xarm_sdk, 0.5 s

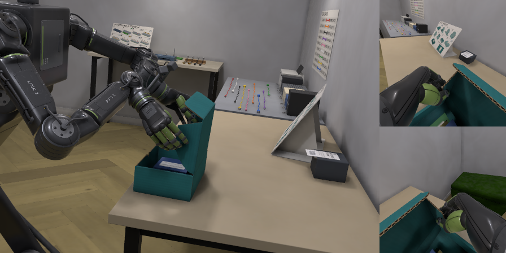R 534 -115 934, 68 21 -70, 29 -96 0, 0, tips 18 39 124, 24 55 127, 4 50 125, -12 48 120, -28 49 110. L 549 114 936, 64 -27 -72, -40 -92 0, 0, tips 22 -42 123, 23 -58 127, 4 -52 125, -12 -48 120, -27 -50 109. Base. Camera 659 -1290 1293, -9 96 -26, 99 12 11
right.set_servo_cartesian([534.5, -115.4, 933.6, -179.6, -45.2, 16.4])
right.set_gripper_position(0)
right.move_thumb(18.1, 39.1, 123.6)
right.move_index(23.7, 54.6, 126.6)
right.move_middle(3.6, 49.7, 125.0)
right.move_ring(-12.2, 47.8, 120.4)
right.move_little(-27.7, 48.5, 109.6)
left.set_servo_cartesian([548.6, 114.4, 936.2, -179.7, -44.0, -23.6])
left.set_gripper_position(0)
left.move_thumb(21.6, -42.1, 122.9)
left.move_index(23.3, -58.2, 127.1)
left.move_middle(3.8, -51.9, 124.7)
left.move_ring(-11.7, -48.5, 120.1)
left.move_little(-27.0, -49.5, 109.3)
base.move(0.0, 0.0, 0.0)

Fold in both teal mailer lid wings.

right.set_servo_cartesian([532.0, -135.8, 931.6, -179.0, -44.8, 28.2])
right.set_gripper_position(82)
right.move_thumb(18.2, 33.1, 123.2)
right.move_index(24.1, 61.7, 126.0)
right.move_middle(3.6, 58.5, 125.7)
right.move_ring(-12.2, 55.3, 120.4)
right.move_little(-27.7, 54.6, 109.6)
left.set_servo_cartesian([549.2, 135.6, 936.6, -180.1, -44.6, -35.7])
left.set_gripper_position(75)
left.move_thumb(20.9, -36.0, 123.4)
left.move_index(24.5, -65.2, 127.2)
left.move_middle(3.9, -58.9, 125.2)
left.move_ring(-11.7, -55.5, 120.0)
left.move_little(-27.0, -56.7, 109.3)
base.move(0.0, -0.2, 0.0)
